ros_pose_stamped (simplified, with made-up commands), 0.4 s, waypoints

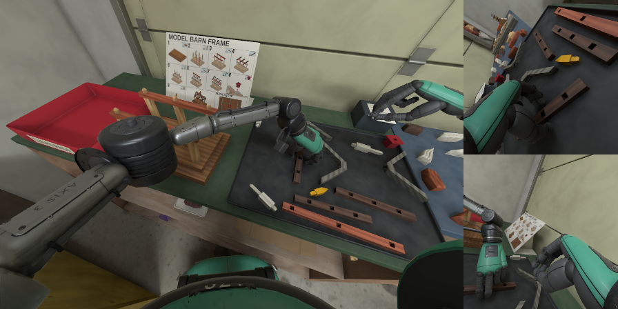R 439 -420 201, 30 56 -77, 71 41 57, 0, tips 15 39 122, 24 49 125, 5 48 124, -10 43 56, -22 42 51. L 439 -276 23, 19 -9 -98, 43 90 0, 36, tips 15 -21 125, 24 -73 125, 6 -72 126, -10 -41 66, -22 -39 59. Base. Camera 136 -7 446, 62 -6 -78, -9 -100 1
right_pose: {position: {x: 0.4390, y: -0.4195, z: 0.2006}, orientation: {x: 0.427, y: 0.839, z: 0.338, w: 0.004}}
right_gripper: {position: 0.0000}
right_thumb: {thumb_x: 0.0151, thumb_y: 0.0385, thumb_z: 0.1216}
right_index: {index_x: 0.0241, index_y: 0.0494, index_z: 0.1248}
right_middle: {middle_x: 0.0051, middle_y: 0.0483, middle_z: 0.1242}
right_ring: {ring_x: -0.0101, ring_y: 0.0432, ring_z: 0.0559}
right_little: {little_x: -0.0218, little_y: 0.0422, little_z: 0.0507}
left_pose: {position: {x: 0.4392, y: -0.2765, z: 0.0232}, orientation: {x: 0.220, y: 0.970, z: -0.024, w: 0.103}}
left_gripper: {position: 0.0364}
left_thumb: {thumb_x: 0.0151, thumb_y: -0.0210, thumb_z: 0.1245}
left_index: {index_x: 0.0241, index_y: -0.0726, index_z: 0.1253}
left_middle: {middle_x: 0.0060, middle_y: -0.0722, middle_z: 0.1256}
left_ring: {ring_x: -0.0098, ring_y: -0.0405, ring_z: 0.0661}
left_little: {little_x: -0.0216, little_y: -0.0393, little_z: 0.0590}
base: {forward: 0.0000, left: 0.0000, turn_left: 0.000}

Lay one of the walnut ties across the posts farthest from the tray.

right_pose: {position: {x: 0.4390, y: -0.4194, z: 0.2006}, orientation: {x: 0.427, y: 0.839, z: 0.338, w: 0.004}}
right_thumb: {thumb_x: 0.0178, thumb_y: 0.0621, thumb_z: 0.1121}
right_index: {index_x: 0.0200, index_y: 0.0373, index_z: 0.1190}
right_middle: {middle_x: 0.0041, middle_y: 0.0368, middle_z: 0.1175}
right_ring: {ring_x: -0.0100, ring_y: 0.0429, ring_z: 0.0582}
right_little: {little_x: -0.0208, little_y: 0.0409, little_z: 0.0532}
left_pose: {position: {x: 0.4393, y: -0.2764, z: 0.0234}, orientation: {x: 0.220, y: 0.970, z: -0.024, w: 0.103}}
left_gripper: {position: 0.0112}
left_thumb: {thumb_x: 0.0167, thumb_y: -0.0386, thumb_z: 0.1245}
left_index: {index_x: 0.0217, index_y: -0.0634, index_z: 0.1262}
left_middle: {middle_x: 0.0045, middle_y: -0.0602, middle_z: 0.1255}
left_little: {little_x: -0.0214, little_y: -0.0393, little_z: 0.0591}
base: {forward: -0.0001, left: -0.0001, turn_left: 0.000}
